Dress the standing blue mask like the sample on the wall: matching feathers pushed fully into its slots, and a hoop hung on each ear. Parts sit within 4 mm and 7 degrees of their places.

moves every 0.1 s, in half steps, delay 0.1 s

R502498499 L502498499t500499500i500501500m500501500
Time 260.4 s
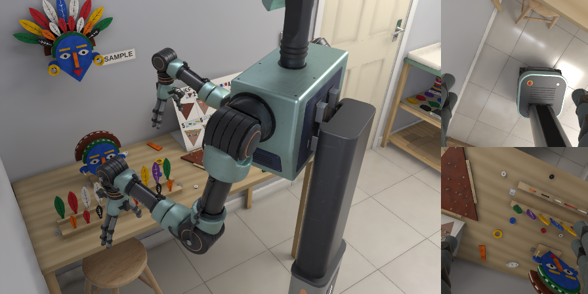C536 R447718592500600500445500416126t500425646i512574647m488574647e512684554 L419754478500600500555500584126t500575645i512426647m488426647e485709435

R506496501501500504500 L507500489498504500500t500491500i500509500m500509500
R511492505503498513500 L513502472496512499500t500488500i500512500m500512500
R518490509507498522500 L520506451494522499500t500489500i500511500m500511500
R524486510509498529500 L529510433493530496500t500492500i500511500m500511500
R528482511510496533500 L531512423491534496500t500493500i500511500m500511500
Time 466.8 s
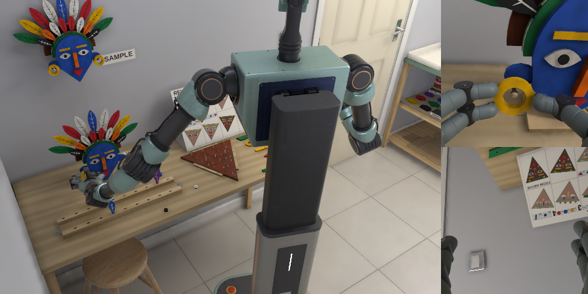C536 R579715663465561571407488464126t500425646i512574647m488574647e632726565 L357782578454526585588500548034t500526630i512476631m488475630e435709506

L493506513
L499506506
L500506502
hold
hold
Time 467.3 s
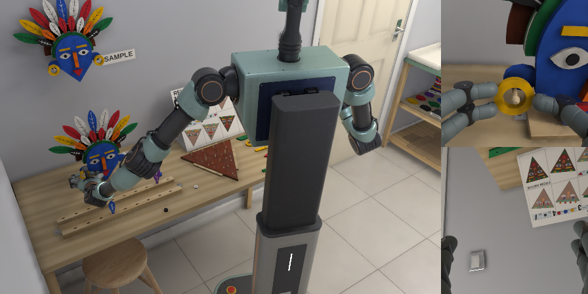C536 R579715663465561571407488464126t500425646i512574647m488574647e632726565 L356783580454526585588500547034t500526630i512476631m488475630e435711511

L502498499
hold
Lt500496498i500503499m500504498
Lt500499500i500501500m500501500
Lt500501500i500499500m500499500
Lt500502500i500498500m500498500
Lt500504500i500496500m500496500
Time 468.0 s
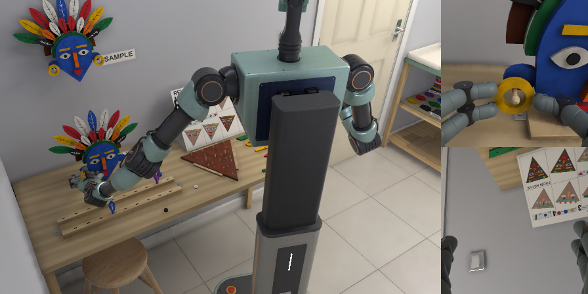C536 R579716663465561571407488464126t500425646i512574647m488574647e632726565 L356784581454526585588500547035t500527630i512475631m488475630e435711512

Lt500506500i500493500m500493500
Li500494501m500494501
hold
hold
L503496495i500499500
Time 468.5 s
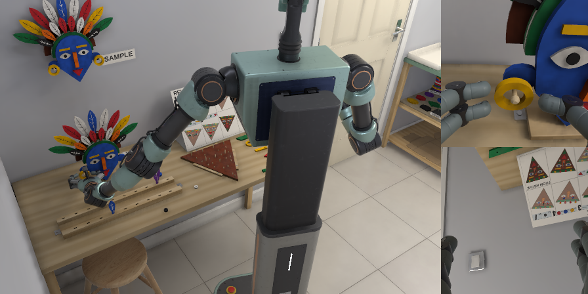C536 R579715663465561571407488464126t500425646i512574647m488574647e632726565 L356784581454526585588500547048t500533630i512468631m488468631e435711512

L504494491
L511492480
L517488471
L522486462
L522486462
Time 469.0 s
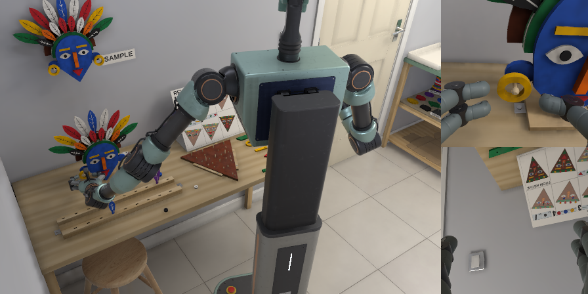C536 R579715663465561571407488464126t500425646i512574647m488574647e632726565 L359782575454526585588500548048t500533630i512468631m488468631e435708502

L514490477
L506496491
hold
hold
L520504509495504497500
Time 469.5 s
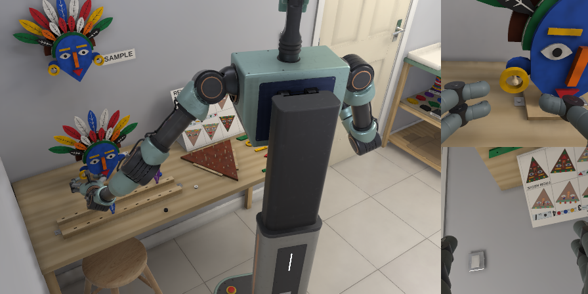C536 R579716663465561571407488464126t500425646i512574647m488574647e632726565 L361781572454526585588500547048t500533630i512468631m488468631e435706499

L543512519487508495500
L564512534480514491500
L579510548474518488500
L585502556472518487500
L584494560472518487500
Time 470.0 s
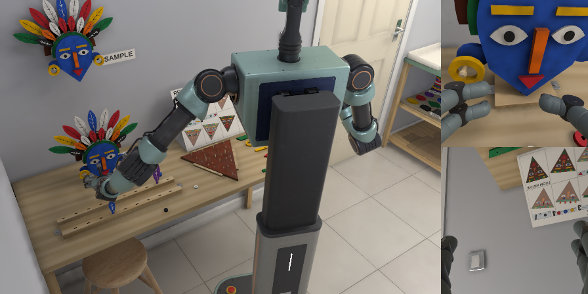C536 R579715663465561571407488464126t500425646i512574647m488574647e632726565 L378785582467545583593500537048t500533630i512468631m488468631e433701493

L581486557476514490500
L571484546479510493500
L551486527487508495500
L528490511492504498500
L517492504496502499500
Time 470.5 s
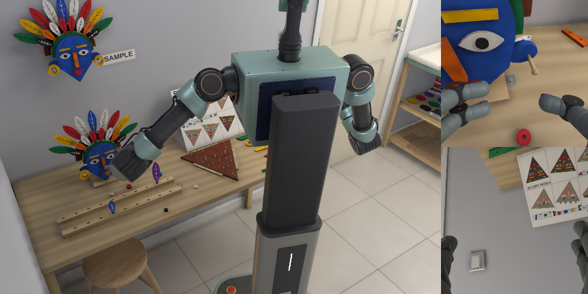C536 R579716663465561571407488464126t500425646i512574647m488574647e632726565 L393783593477560577596500529048t500533630i512468631m488468631e430697492

L513492505498502500500
L511492505
L517492506498502501500
L543484517491502502500
L571474530487500503500
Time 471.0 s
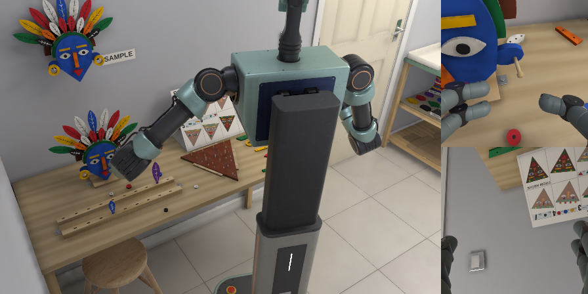C536 R579715663465561571407488464126t500425646i512574647m488574647e632726565 L398781595479563575596501527048t500533630i512468631m488468631e430696492

L587464533487500503500
L594460529489500503500
L598458522490500506500
L595456517491498504500
L573464512493498502500
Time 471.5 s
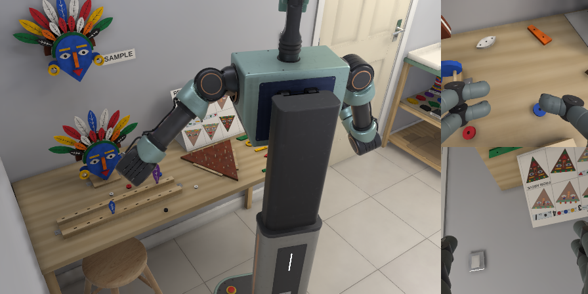C536 R579715663465561571407488464126t500425646i512574647m488574647e632726565 L422772603475569568596508528048t500533630i512468631m488468631e436701489

L552472506
L528484503
hold
L500498498500500500500
hold
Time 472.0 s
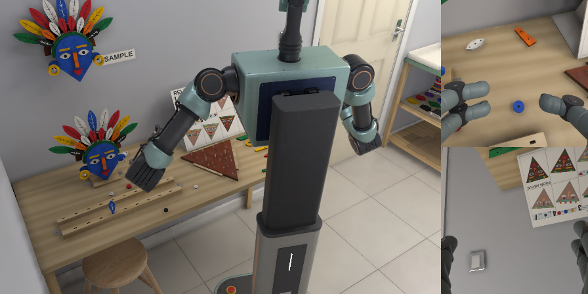C536 R579715663465561571407488464126t500425646i512574647m488574647e632726565 L429768604474570567596509528048t500533630i512468631m488468631e440705489

hold
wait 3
L501500496
hold
hold
hold
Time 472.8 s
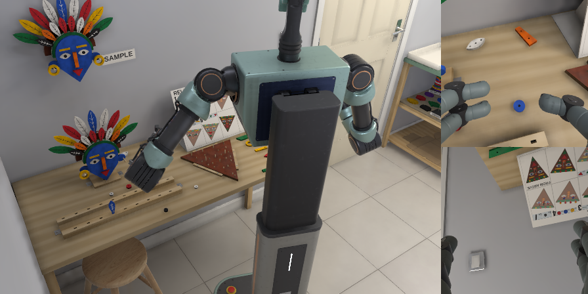C536 R579715663465561571407488464126t500425646i512574647m488574647e632726565 L429768604474570566596509528048t500533630i512468631m488468631e440705489

B500499496
B499497485
B497494470
B495492456
B493490443
B493488434
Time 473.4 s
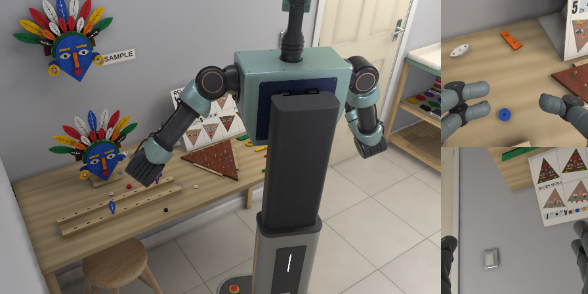C536 R596715658472561575404488474126t500425646i512574647m488574647e640726553 L441768614481570569598509518048t500533630i512468631m488468631e440704501

B492486428
B492487428
B492487430
B493489438
B495491449
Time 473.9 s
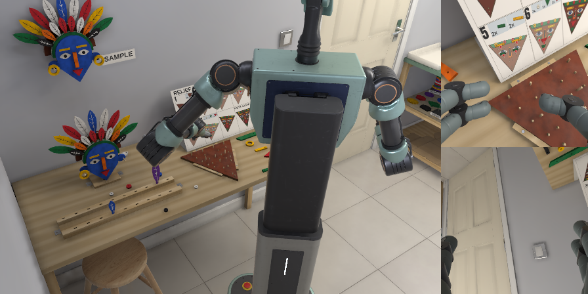C536 R637716639492561579401488499126t500425646i512574647m488574647e653726526 L476768636499570571599509493048t500533630i512468631m488468631e446705526

B496493462
L498500500 B498496478
B501499492
B510503500
B517504502
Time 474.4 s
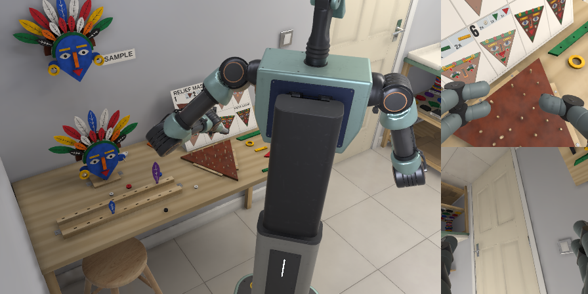C536 R651715629500560580401488509126t500425646i512574647m488574647e655726519 L490768642506570571598509483048t500533630i512468631m488468631e449705535

B517504501
hold
hold
hold
hold
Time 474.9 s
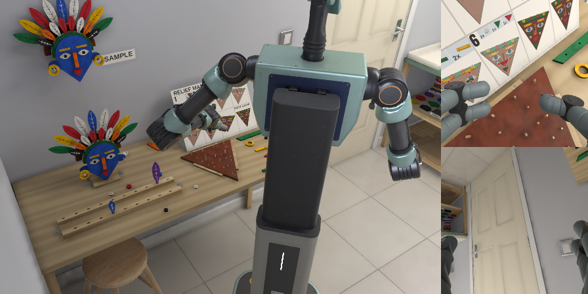C536 R650716636500561579401488509126t500425646i512574647m488574647e655726523 L490769648506570571598509483048t500533630i512468631m488468631e448704539

hold
hold
hold
hold
hold
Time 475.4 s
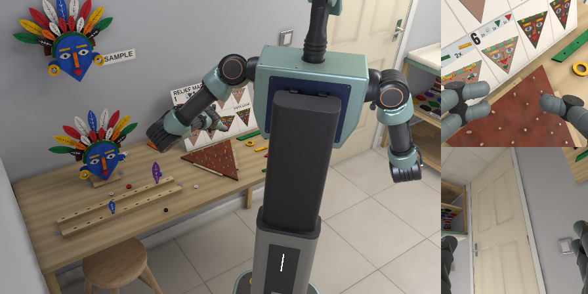C536 R650716635500561579401488509126t500425646i512574647m488574647e655726523 L489768648506570571598509483048t500533630i512468631m488468631e449705539

hold
L506502501496500501500
L516510510491500502500
L528518519485502503500
L539524528479502503500
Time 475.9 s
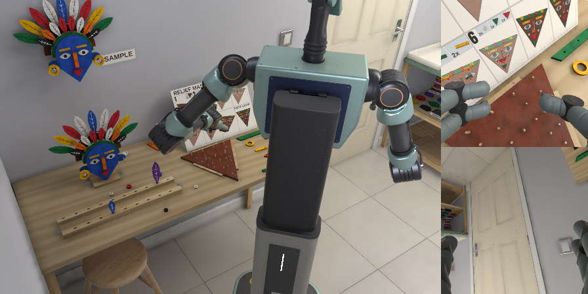C536 R650715635500561580401488509126t500425646i512574647m488574647e655726523 L492770649505573568598509483048t500533630i512468631m488468631e455711541

L551532537472504504500
L562538542468508503500
L568538541468512505500
L571538538468514507500
L569536531467514508500
